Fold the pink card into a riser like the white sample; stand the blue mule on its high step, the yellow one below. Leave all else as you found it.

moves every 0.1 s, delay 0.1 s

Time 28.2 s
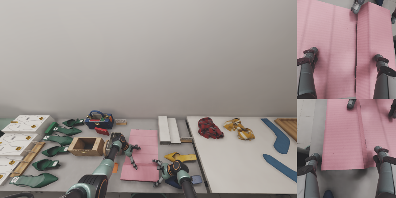C543 R512725291439579506504495600121t500430646i512568648m488568647e551636220 L478724315551583480497479402126t500576645i512426647m488423645e445633259 E500543

R501500499t500510499i500490499m500489500 Lt500497501m500509504
R501500499499500500500t500507499i500490499m500489500 Lm500510504
R500500499499500500500t500503500i500490499m500488500 Lt500496501
R500500499t500493500i500489500m500501500 Lt500496502m500510504
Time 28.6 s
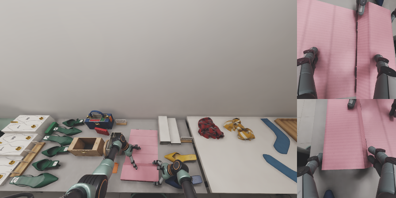C543 R512725291439579505504497600100t500438645i512555647m488557647e551636221 L478724315551584481497479402126t500575645i512426647m488424645e445633259 E500543

R500500498499500500500t500502502i500498501m500497501 Lm500511504
Rt500514502i500493501m500489501
R500500498499500500500t500511502i500499501m500492501 Lm500511504
Rt500507500i500497500m500490500
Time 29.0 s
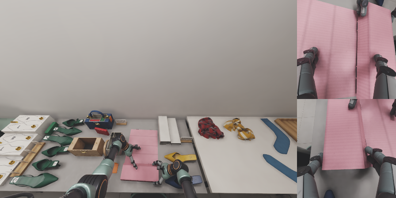C543 R512725290439579504504498600094t500441647i512549647m488556647e551636221 L478724315551584481497480402126t500574646i512426647m488424646e445633259 E500543

R501500499499500500500t500507500i500496500m500489500 Lm500512505
Rt500508500i500495500m500488500 Lt500498501
R500500498t500511500i500493499m500488500
R500500498499500500500t500513500i500492499m500487500 Lt500499500m500512504
